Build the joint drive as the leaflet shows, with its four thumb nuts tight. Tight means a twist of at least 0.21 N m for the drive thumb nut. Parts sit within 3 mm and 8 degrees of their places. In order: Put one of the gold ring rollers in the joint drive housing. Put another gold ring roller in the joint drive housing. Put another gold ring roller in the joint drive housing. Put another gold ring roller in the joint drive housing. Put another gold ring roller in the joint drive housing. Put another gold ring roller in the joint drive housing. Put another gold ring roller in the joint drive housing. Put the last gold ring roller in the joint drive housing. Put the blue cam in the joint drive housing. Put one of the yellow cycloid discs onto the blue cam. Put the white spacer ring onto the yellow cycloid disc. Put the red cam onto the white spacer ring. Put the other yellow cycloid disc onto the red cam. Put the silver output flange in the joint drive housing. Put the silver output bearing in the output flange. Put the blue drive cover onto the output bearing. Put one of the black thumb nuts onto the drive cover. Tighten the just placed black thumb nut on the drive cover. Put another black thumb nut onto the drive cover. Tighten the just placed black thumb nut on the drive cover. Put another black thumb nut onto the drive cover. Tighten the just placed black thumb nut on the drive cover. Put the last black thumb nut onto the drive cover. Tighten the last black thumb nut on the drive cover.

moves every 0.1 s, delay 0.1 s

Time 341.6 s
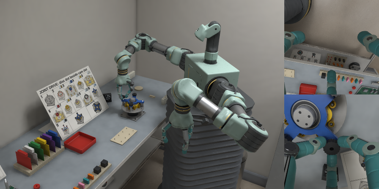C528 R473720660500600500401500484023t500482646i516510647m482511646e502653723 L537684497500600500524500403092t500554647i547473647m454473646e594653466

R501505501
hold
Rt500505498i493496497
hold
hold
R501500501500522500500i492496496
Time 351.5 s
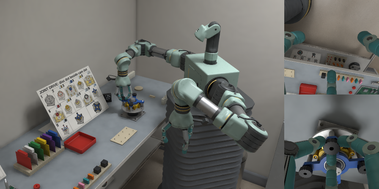C528 R473722660500600500577500564023t500480646i517509647m483509647e502663724 L537684497500600500524500403092t500554647i547473647m454473646e594653466

R500497500500573500500
R501497501500573500500
R501497501500573501500
R501497501500573501500
R501497501500573501500
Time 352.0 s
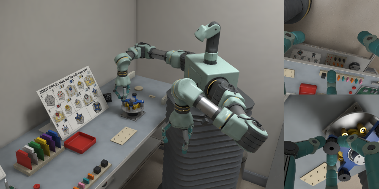C528 R473722660500600500595500469023t500480646i517509647m483509647e501668723 L537684497500600500524500403092t500554647i547473647m454473646e594653466

R501497501499573500500
R501497501499573500500
R501497501499573500500
R501497501500573500500
R501497500500573500500
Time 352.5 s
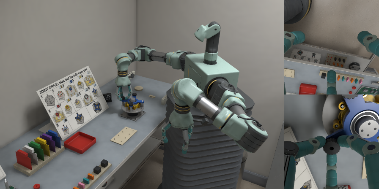C528 R472722660500600500526500403023t500481646i517509647m484509647e502674723 L537684497500600500524500403092t500554647i547473647m454473646e594653466

R501497500500573500500i488494494m511492493
R501497500500570500500
R501497501500551500500
R502497501500529500500
hold
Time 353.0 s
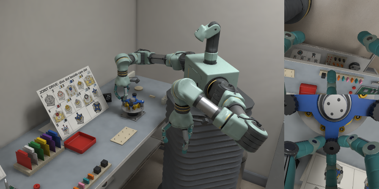C528 R472722660500600500440500420023t500480646i517510647m484509647e501680721 L537684497500600500524500403092t500554647i547473647m454473646e594653466

R502497500500503500500
hold
hold
hold
R501497501500499500500t500504498i494497497m506496497
R501497501500495500500t500499500i500499500m501500500
